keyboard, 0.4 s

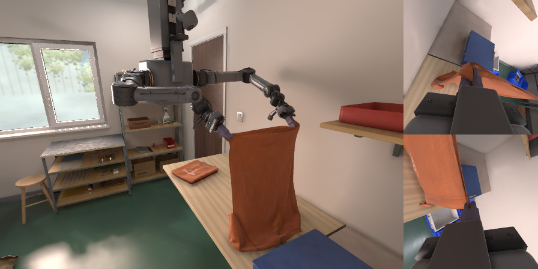R 116 250 834, 62 59 -52, 23 -77 -60, 3. L 487 252 1014, 19 61 -77, -82 -34 -47, 7. Base. Camera 1587, 0 27 96, 100 2 0

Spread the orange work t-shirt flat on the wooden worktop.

R> a23 f50 w47 i1 j1 x3 L> a22 f50 w47 i3 e1 l1 x7
